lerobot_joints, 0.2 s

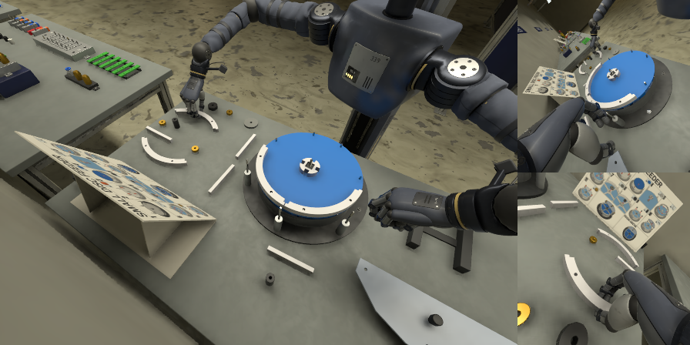R joints 69 80 -82 98 90 -42 -10, 524 -410 18, 0 0 -100, 90 43 -1, 14, tips 15 33 124, 24 62 125, 7 62 125, -9 40 58, -21 40 53. L joints 68 80 -53 103 119 -82 -51, 441 350 173, 0 0 -100, -26 97 0, 32, tips 15 -23 124, 24 -70 125, 6 -70 125, -10 -40 66, -22 -40 59. Torso joints 603. Base. Camera 812 346 641, -38 -47 -80, -79 61 1
{"right_j1.pos": 69.1, "right_j2.pos": 79.9, "right_j3.pos": -81.7, "right_j4.pos": 98.5, "right_j5.pos": 90.4, "right_j6.pos": -42.1, "right_j7.pos": -9.8, "right_grip.pos": 15, "right_thumb_x.pos": 14.9, "right_thumb_y.pos": 32.6, "right_thumb_z.pos": 123.9, "right_index_x.pos": 23.6, "right_index_y.pos": 61.6, "right_index_z.pos": 124.9, "right_middle_x.pos": 7.2, "right_middle_y.pos": 62.2, "right_middle_z.pos": 124.7, "right_ring_x.pos": -9.5, "right_ring_y.pos": 40.4, "right_ring_z.pos": 58.1, "right_little_x.pos": -21.2, "right_little_y.pos": 39.9, "right_little_z.pos": 52.7, "left_j1.pos": 67.5, "left_j2.pos": 79.8, "left_j3.pos": -53.0, "left_j4.pos": 102.8, "left_j5.pos": 118.8, "left_j6.pos": -82.3, "left_j7.pos": -51.4, "left_grip.pos": 33, "left_thumb_x.pos": 14.8, "left_thumb_y.pos": -23.3, "left_thumb_z.pos": 124.0, "left_index_x.pos": 24.0, "left_index_y.pos": -69.8, "left_index_z.pos": 125.0, "left_middle_x.pos": 6.3, "left_middle_y.pos": -70.1, "left_middle_z.pos": 125.1, "left_ring_x.pos": -9.8, "left_ring_y.pos": -40.4, "left_ring_z.pos": 66.2, "left_little_x.pos": -21.7, "left_little_y.pos": -39.5, "left_little_z.pos": 59.3, "t1.pos": 602.6, "forward.pos": 0.0, "left.pos": 0.0, "turn_left.pos": 0.0}

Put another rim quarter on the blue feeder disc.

{"right_j1.pos": 70.9, "right_j2.pos": 80.7, "right_j3.pos": -80.0, "right_j4.pos": 99.4, "right_j5.pos": 91.8, "right_j6.pos": -45.5, "right_j7.pos": -10.7, "right_grip.pos": 0, "right_thumb_x.pos": 17.9, "right_thumb_y.pos": 55.0, "right_thumb_z.pos": 115.4, "right_index_x.pos": 22.1, "right_index_y.pos": 49.2, "right_index_z.pos": 120.1, "right_middle_x.pos": 6.1, "right_middle_y.pos": 50.6, "right_middle_z.pos": 119.7, "right_ring_x.pos": -9.5, "right_ring_y.pos": 40.9, "right_ring_z.pos": 57.6, "right_little_x.pos": -20.8, "right_little_y.pos": 40.1, "right_little_z.pos": 52.1, "left_j1.pos": 67.5, "left_j2.pos": 79.9, "left_j3.pos": -53.0, "left_j4.pos": 102.8, "left_j5.pos": 118.9, "left_j6.pos": -82.3, "left_j7.pos": -51.5, "left_grip.pos": 33, "left_thumb_x.pos": 15.0, "left_thumb_y.pos": -23.9, "left_thumb_z.pos": 124.0, "left_index_x.pos": 23.9, "left_index_y.pos": -69.2, "left_index_z.pos": 125.0, "left_middle_x.pos": 6.2, "left_middle_y.pos": -69.5, "left_middle_z.pos": 124.5, "left_ring_x.pos": -9.8, "left_ring_y.pos": -40.4, "left_ring_z.pos": 66.3, "left_little_x.pos": -21.5, "left_little_y.pos": -39.5, "left_little_z.pos": 59.3, "t1.pos": 602.6, "forward.pos": 0.0, "left.pos": 0.0, "turn_left.pos": 0.0}
